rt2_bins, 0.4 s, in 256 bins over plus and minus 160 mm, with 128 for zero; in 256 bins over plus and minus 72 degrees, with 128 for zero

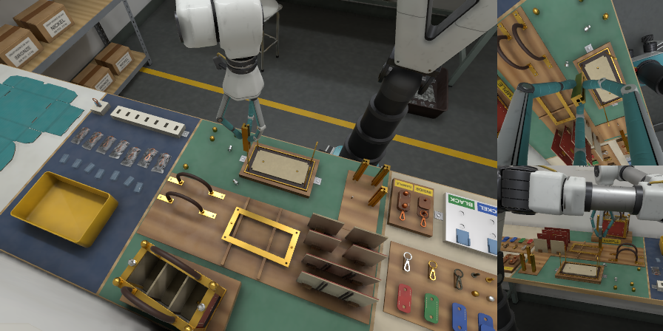R 417 -311 194, 5 3 -100, -65 76 -1, 13, tips 0 -14 199, 10 6 198, -12 7 199. Base. Camera 773 -84 740, -44 -28 -86, -49 87 -4

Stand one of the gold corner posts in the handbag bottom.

0 128 128 124 128 128 128 255 128 128 128 128 128 128 128 128 128 128 128 128
